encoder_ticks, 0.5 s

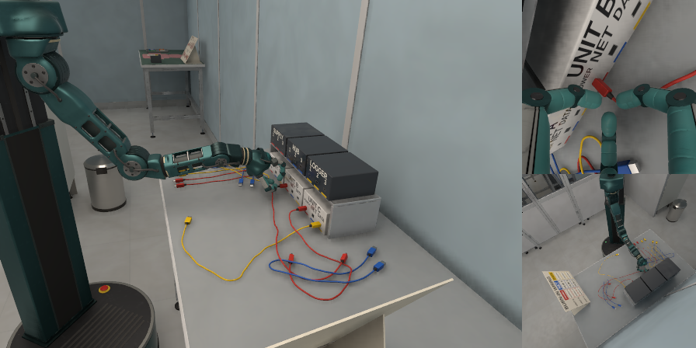R joints -30 31 71 23 -23 157, 643 364 33, 50 41 -76, -59 -48 -65, 20, tips 0 -18 137, 16 9 136, -16 9 136. Torso joints 604. Base. Camera 975 -712 596, -31 85 -42, 93 36 3
1705,2399,2856,2311,1786,3836,20,0,-18,137,16,9,136,-16,9,136,604,0,0,2048

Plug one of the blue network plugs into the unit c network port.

1707,2387,2889,2296,1764,3853,22,0,-19,136,16,9,136,-16,10,136,604,0,0,2048
